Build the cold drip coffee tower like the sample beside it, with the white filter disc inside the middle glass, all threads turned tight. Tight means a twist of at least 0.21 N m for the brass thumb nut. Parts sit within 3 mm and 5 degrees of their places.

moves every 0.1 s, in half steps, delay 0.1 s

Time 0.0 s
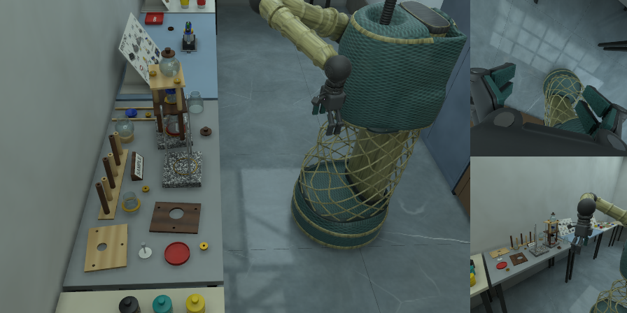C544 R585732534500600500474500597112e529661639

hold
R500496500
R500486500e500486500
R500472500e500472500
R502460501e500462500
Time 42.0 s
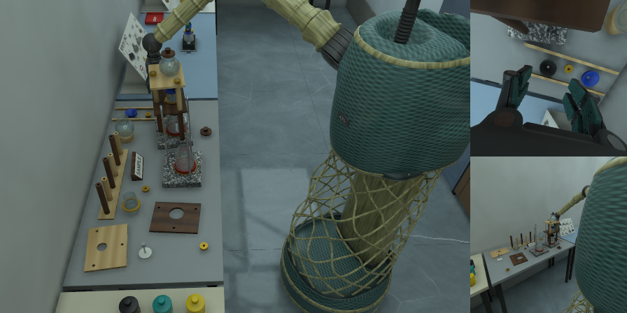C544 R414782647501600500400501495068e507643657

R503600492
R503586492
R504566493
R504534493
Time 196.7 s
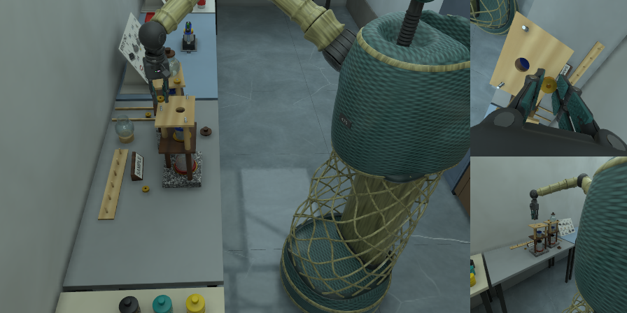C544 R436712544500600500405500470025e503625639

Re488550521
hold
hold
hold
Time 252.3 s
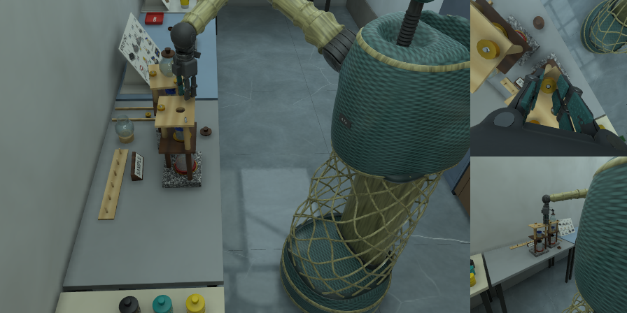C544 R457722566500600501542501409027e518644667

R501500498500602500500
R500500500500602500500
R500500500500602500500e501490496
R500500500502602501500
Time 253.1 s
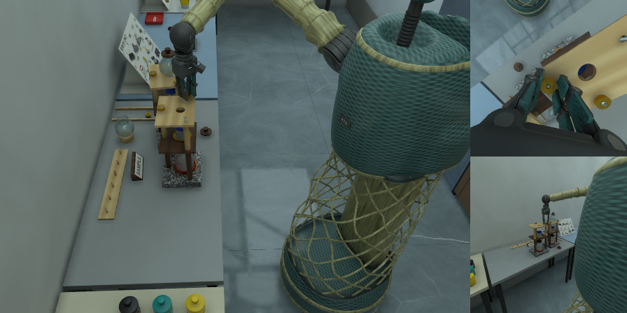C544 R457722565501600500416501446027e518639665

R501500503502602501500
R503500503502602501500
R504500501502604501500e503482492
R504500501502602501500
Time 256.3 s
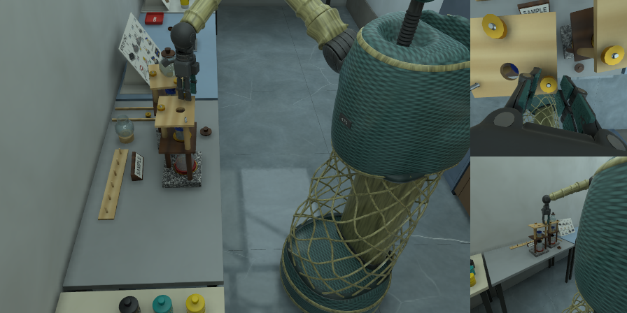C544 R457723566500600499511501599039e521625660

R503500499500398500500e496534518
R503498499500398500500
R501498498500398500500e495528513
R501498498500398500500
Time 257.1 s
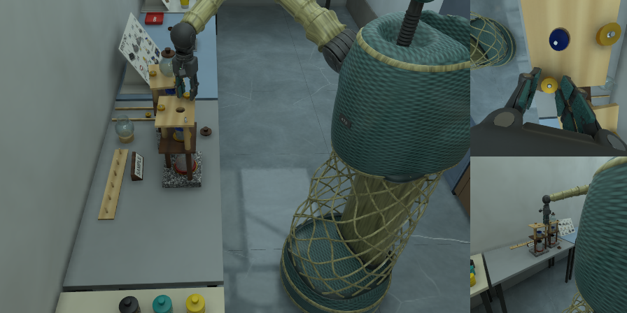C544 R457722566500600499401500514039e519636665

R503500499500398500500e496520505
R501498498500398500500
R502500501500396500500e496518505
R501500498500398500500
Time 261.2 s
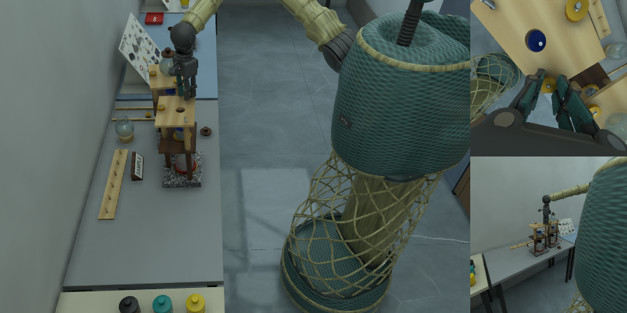C544 R457723566500600499449501586025e520630663

R501500498501602498500
R501500498501602498500e503470484
R501500498500602500500
R501500498500602500500e504468482
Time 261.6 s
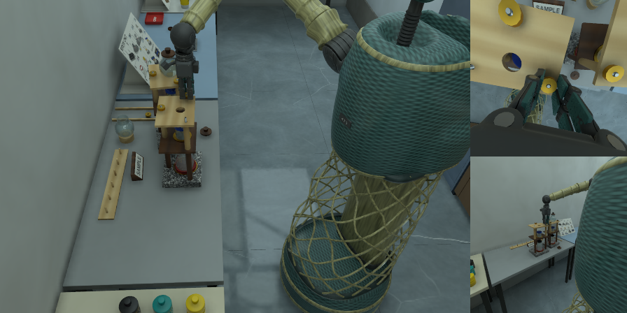C544 R457723566500600499522501597025e521623659

R501500498500602500500
R501500498500602500500e506462477
R501500498500602500500e505462474
R501500498500594500514
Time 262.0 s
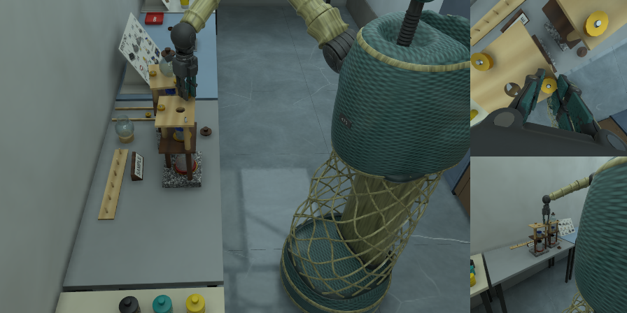C544 R457723566500600500584501555025e522615654

R501500498500560500500e503474480
hold
hold
hold
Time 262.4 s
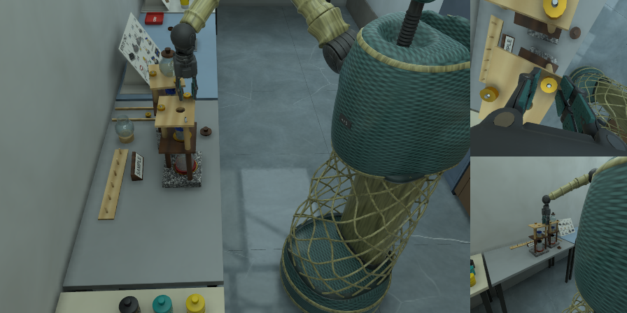C544 R457723566500600500598501521039e522612652

hold
hold
R501498498500454500500e495520513
R502500501500410500500e493540527
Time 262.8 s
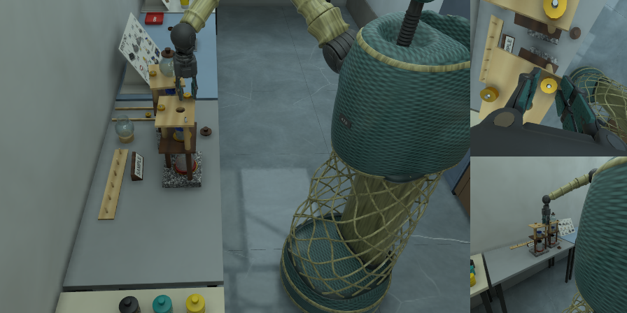C544 R457723566499600500597501526039e522613653

R501500503502394501500e492546529
R502500501502392501500
R501498498500394500500e495540521
R501498496500396500500e495540521
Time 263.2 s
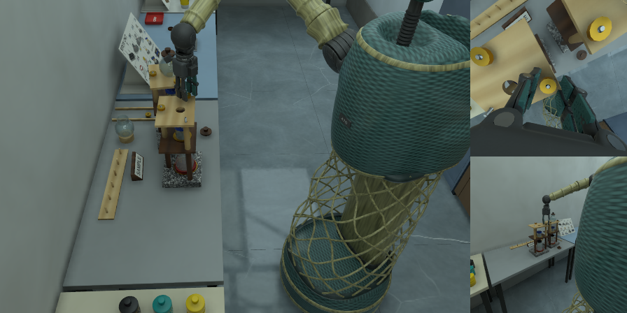C544 R457723566499600500541501591039e521622659

R503500499500396500500
R502500501500396500500e494534517
R501500498502396501500e490562528
R501500498500398500500e490560524
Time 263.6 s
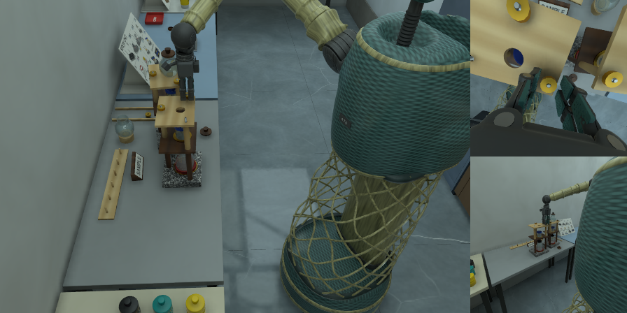C544 R457723566499600499474500597039e520632664

R500502500500398500500
R501498498500396500500e497520508
R503500497500396500500
R503498499499398502500e499522508
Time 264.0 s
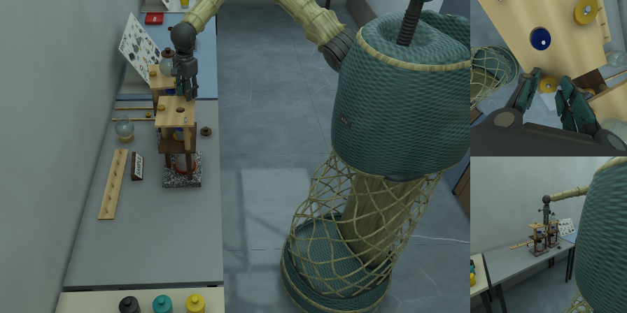C544 R458723566500600499409500542039e519638666

R500500500499398502500
R500500500500398500500e497516503
R501500498502396501500
R503498497502396501500
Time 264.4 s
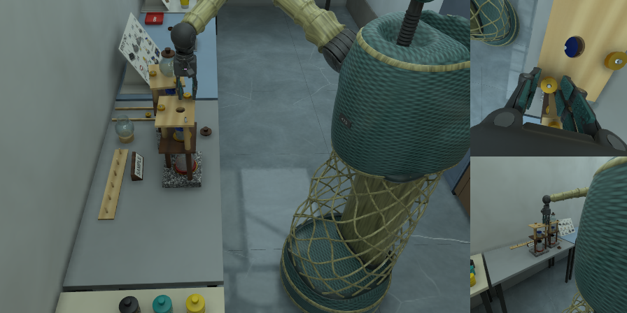C544 R457723566500600499403500476039e518642667

R503498497500398500500e497514503
R501500498500398500500
R500500500500398500500
R500500500500396500500e497516503
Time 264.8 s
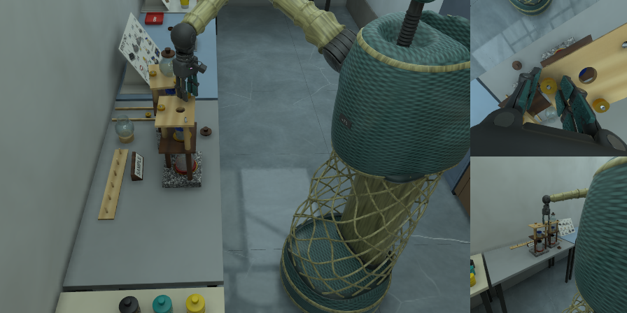C544 R457723566500600499456500410039e518644667

R503500499500396500500
R501498498500396500500
R501498498500398500500
R501500498500396500500
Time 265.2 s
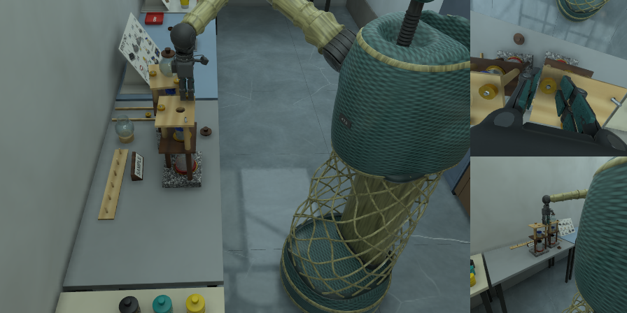C544 R457723566500600500522500403039e517646668

R503500499500402500500e500514506
R502498501500436500500
R500500500500476500500
hold
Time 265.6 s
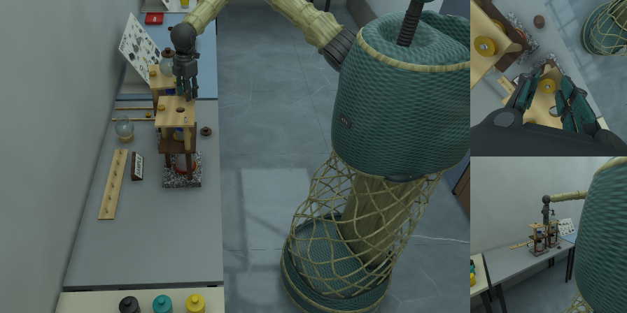C544 R458723566500600500572500431039e517648668

R501498496500500500461
R503498499
hold
hold
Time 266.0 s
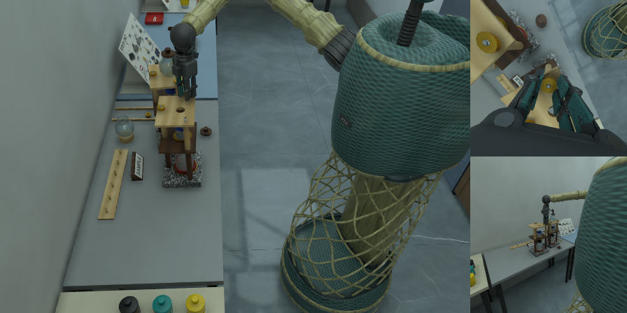C544 R457723566500600500572500431025e517648668

hold
hold
R503500499500544500500
R503500499500586500500
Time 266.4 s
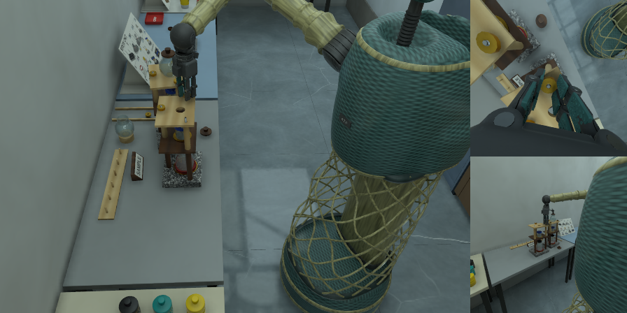C544 R457723566500600500563500422025e517647668

R503500499500602500500e502496501
R503500499500602500500
R501500498500602500500
R501500498500602500500
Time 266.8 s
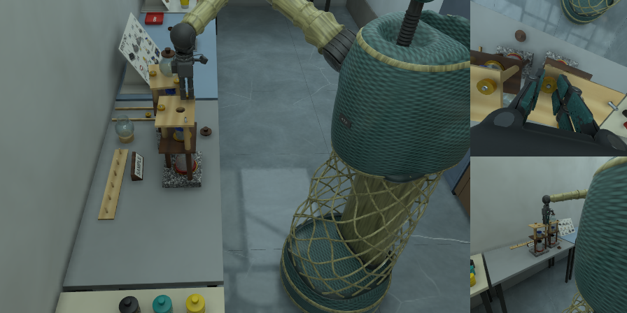C544 R457723566500600500492500400025e518645668

R501500498500602500500e502494501
R501500498500602500500
R501500498500602500500
R501500498500602500500e503492499
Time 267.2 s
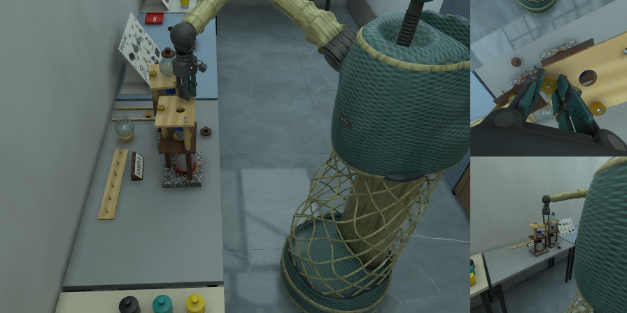C544 R457723566500600499425500433025e518642667

R501500498500604500500
R501500498500602500500
R501500498500602500500e501488496
R501500498500602500500
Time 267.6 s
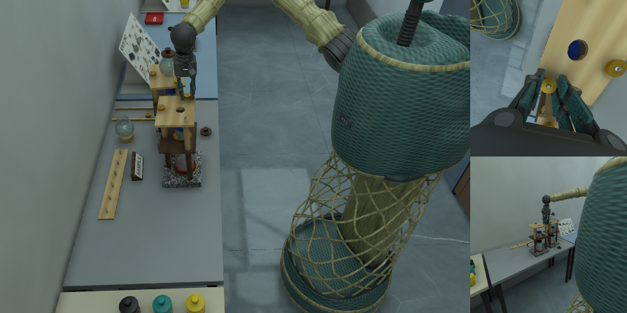C544 R457723566500600500400500504025e518640666

R501500498500602500500
R501500498500602500500e503486497
R501500498500602500500
R501500498500602500500e503484497
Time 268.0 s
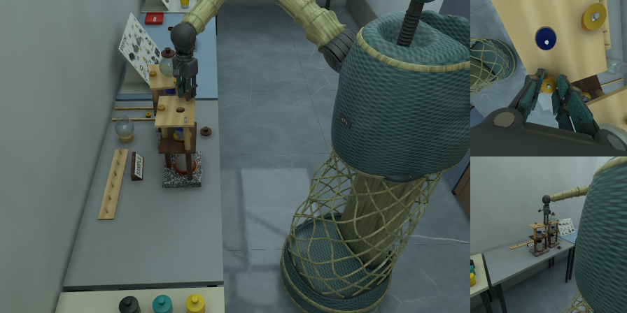C544 R457723566500600500431500572025e519636665

R501500498500602500500
R501500498500602500500e504482495
R501500498500604500500
R500500500500602500500e503478491
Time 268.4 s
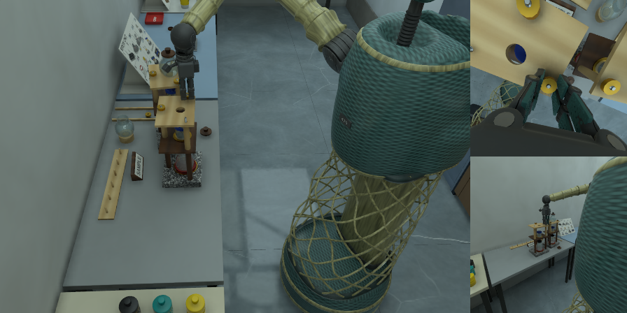C544 R457723566500600500501500600025e519632663

R501500498500602500500
R501500498500602500500e503476491
R501500498500602500500
R500500500500600500500e505472487
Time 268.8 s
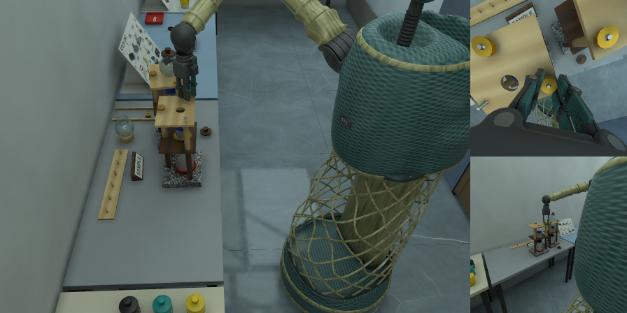C544 R457723566500600500570500572025e520626660

R501500498500602500500e505470485
R501500498500596500514e505472485
R500500500500560500500
hold
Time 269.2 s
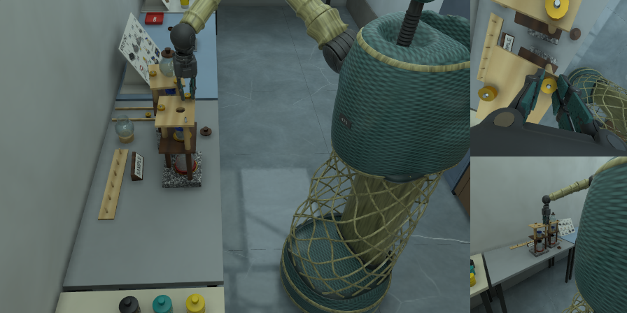C544 R457723566500600500599500516038e521621657

R501498498
hold
hold
hold
R503500499500458500500e499516510
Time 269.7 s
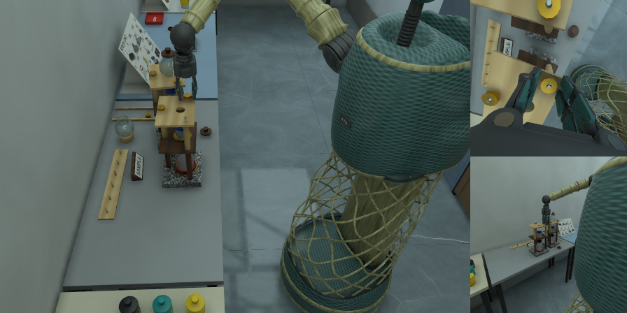C544 R457723566500600500599500515039e521620657

R502500501500414500500
R500500500500398500500e495536521
R500498500500398500500
R503500499500398500500e496534518
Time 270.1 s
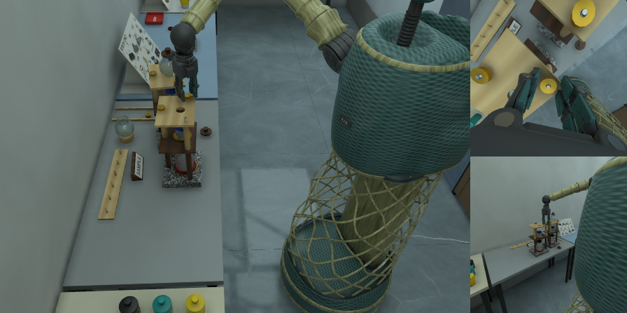C544 R457723566500600500573500569039e520627661

R503500499500398500500
R501500498498398499500e497528514
R501498498498398499500
R503500499500398500500e495526509
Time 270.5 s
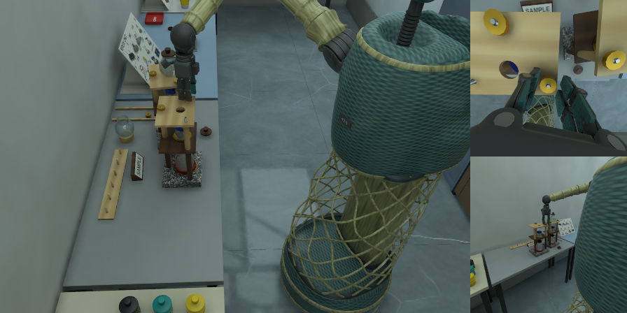C544 R457723566501600499495501600039e519633664

R501500498500396500500
R501500498500398500500
R501498498500398500500e497520508
R503498499500398500500
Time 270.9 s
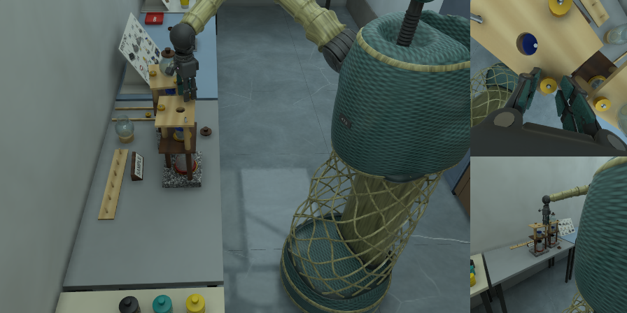C544 R457723566501600500434501575039e518637665

R502500501498398499500
R500500500498396499500e498516506
R501500498500396500500
R501500498499398502500e497514503
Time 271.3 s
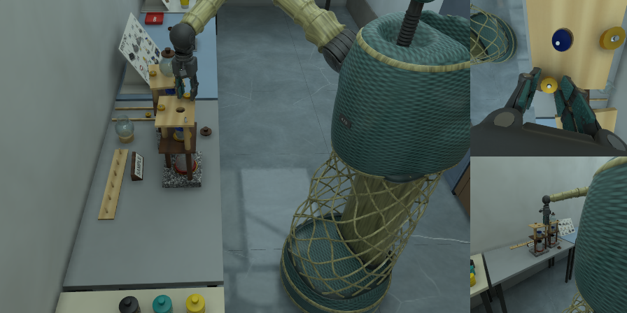C544 R457723566501600499400501507039e518640666

R501498498499398502500
R503498499500398500500e498516506
R503500499500398500500
R501500498500398500500
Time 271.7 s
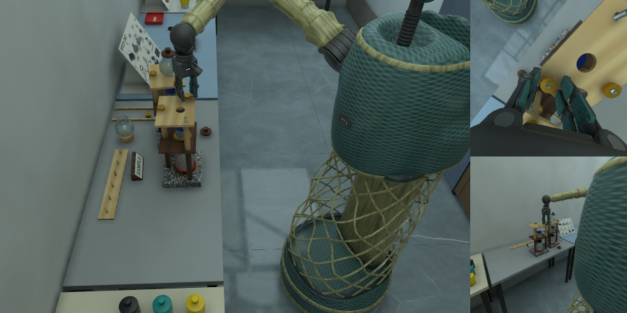C544 R458723566501600500423501436039e518644667

R501500498500398500500
R501498498500398500500e497514503
R501498498500398500500
R500500500498398499500
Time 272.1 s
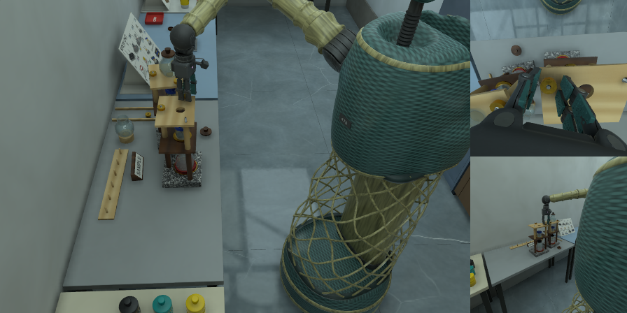C544 R457723566500600501490501401039e517646667

R502500501498398499500
R503498499500398500500e499514504
R501498498500404500500
R501500498500440500500
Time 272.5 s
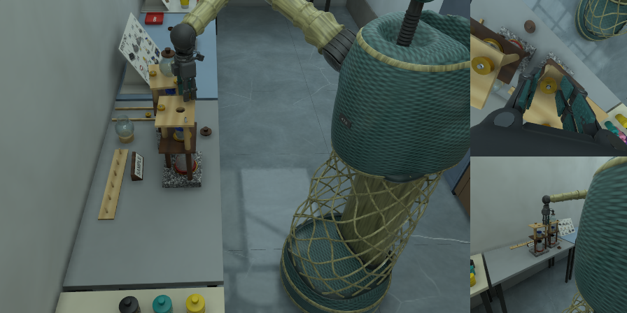C544 R458723566500600500562500421039e517648668

hold
hold
R501498498500500500461
hold
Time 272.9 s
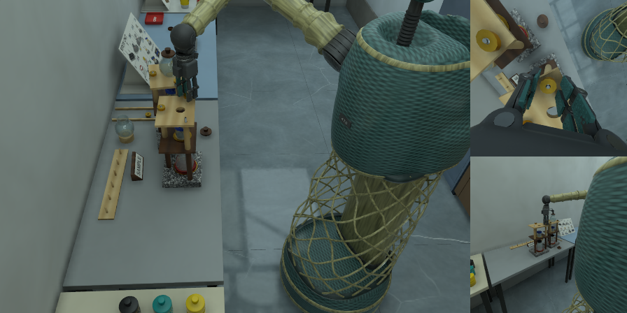C544 R458723566500600500574500433039e517648668

hold
R503500499
hold
hold
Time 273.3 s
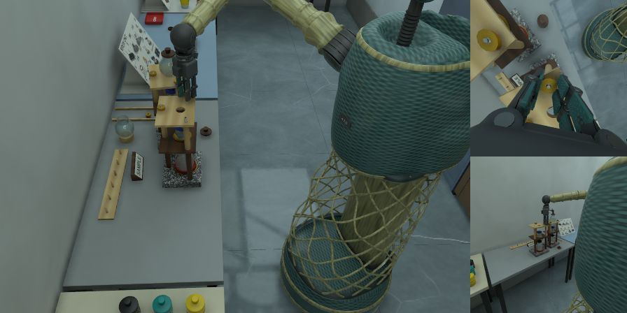C544 R457723566500600500575500433027e517648668

R503500499500544500500
R501500498500586500500
R501500498500602500500e501494498
R500500500500602500500
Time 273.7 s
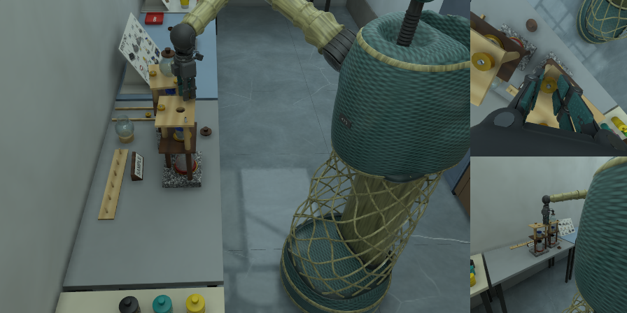C544 R457723566500600500533500406027e517646668

R500500500502602501500
R500500500502602501500e499490496
R501500498502602501500
R501500498502602501500
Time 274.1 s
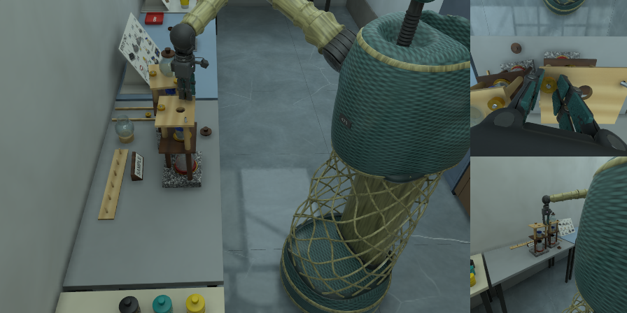C544 R457723566501600500458500409027e517644667

R500500500502602501500e501492498
R500500500503602499500
R500500500501602498500
R501500498500602500500e502484494
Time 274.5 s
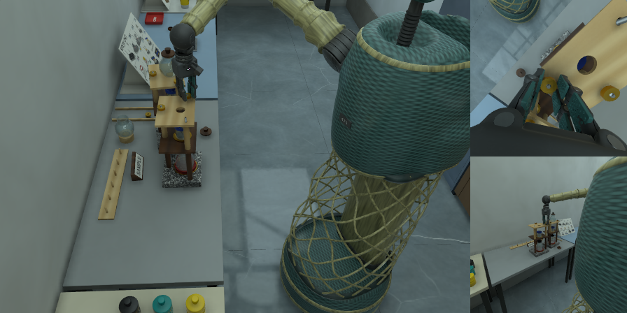C544 R457723566501600499404501473027e518642667

R501500498502602501500
R501500498503602499500e499488496
R501500498503602499500
R500500500500602500500
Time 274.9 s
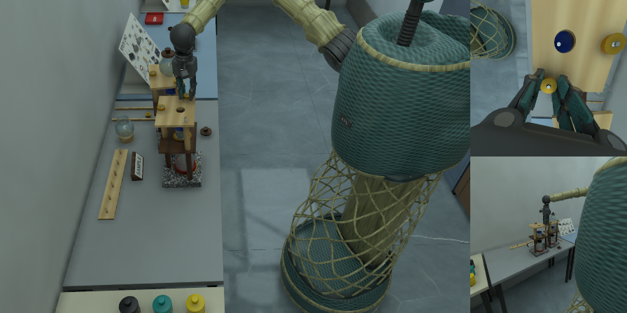C544 R457723566501600499412501547027e518639666

R500500500500600500500e504484495
R500500500500602500500
R501500498500602500500e502486494
R501500498500602500500
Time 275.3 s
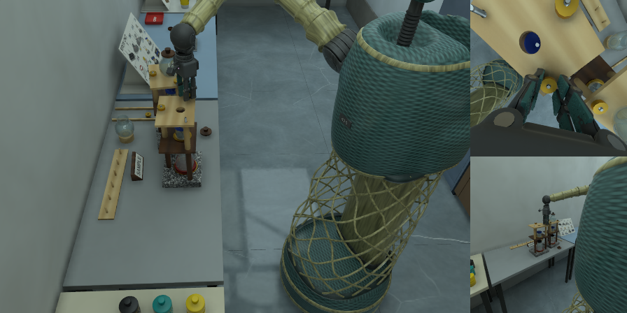C544 R457723566500600499460501591027e519636665

R501500498500602500500e501480490
R501500498501602498500
R500500500501602498500e502478488
R500500500502602501500e502478488
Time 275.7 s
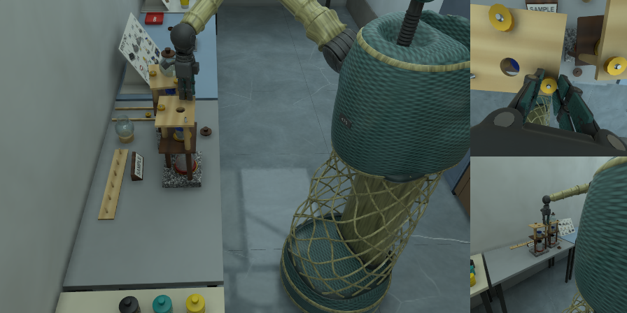C544 R457723566500600499534501594027e520631663

R500500500502602501500
R498500499500602500500e502468482
R498500499500602500500e502468482
R498500499502596501512e502468482
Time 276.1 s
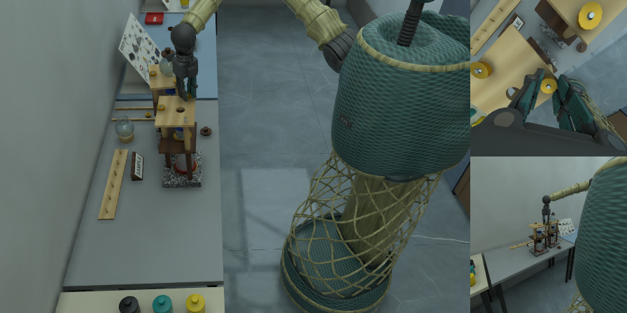C544 R457723566500600499590501544027e521624660

R498500499502560501500
R501500498500522500500
hold
hold
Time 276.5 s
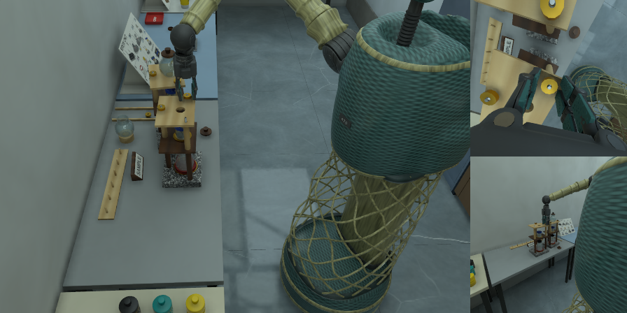C544 R457724566500600500598500518039e521622658

hold
hold
R501498498500456500500e497514508
R501498498500414500500e497528516
R502500501500398500500e496534518
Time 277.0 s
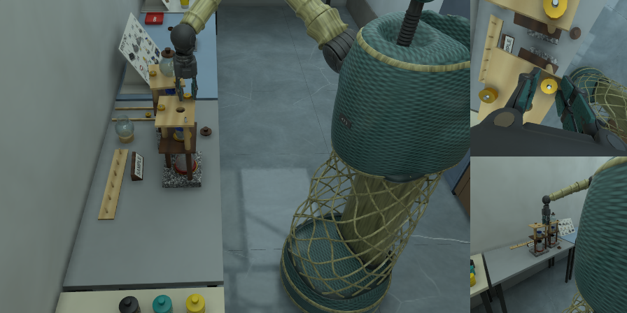C544 R457723566500600499592501539039e520625660

R502500501500398500500e497532516
R503500499502396501500e495530513
R501498498502396501500
R501498498500398500500e496524511
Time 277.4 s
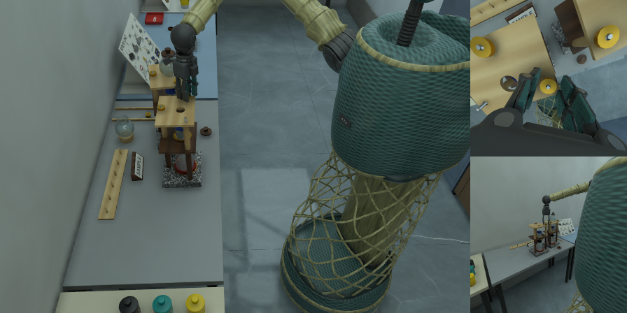C544 R457724566500600500539500592039e520631663

R501498498500398500500
R503502499500398500500e497524509
R503500499500398500500
R503500499500398500500e499522510
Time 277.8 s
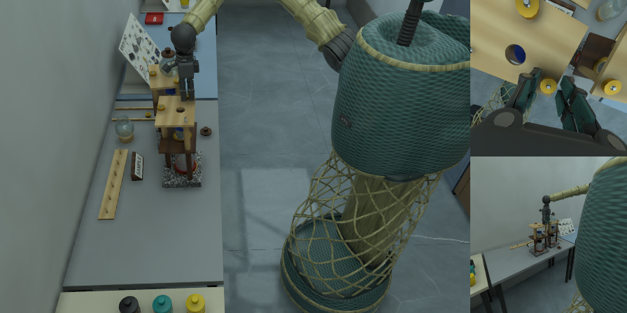C544 R457724566500600499464500593039e519636665

R501498498500398500500
R500500500500398500500e497520508
R501498498500396500500
R503500499500396500500e498516506
